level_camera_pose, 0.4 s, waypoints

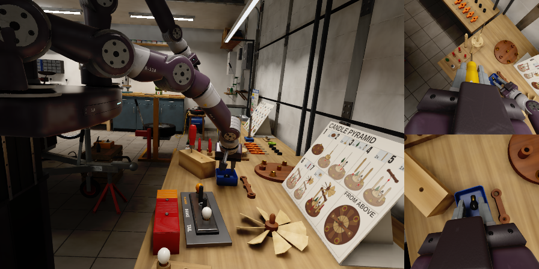R 114 327 904, 6 81 59, 100 -1 -10, 32. L -18 4 1089, 47 78 40, 65 0 -76, 27. Base. Camera 386, 1 22 98, 100 -5 0
R529582476506581559600499490032 L495501522547578540565500424027 B500500500

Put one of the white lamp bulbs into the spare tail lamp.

R523570460515585551597499475032 L495501522547578541565500424000
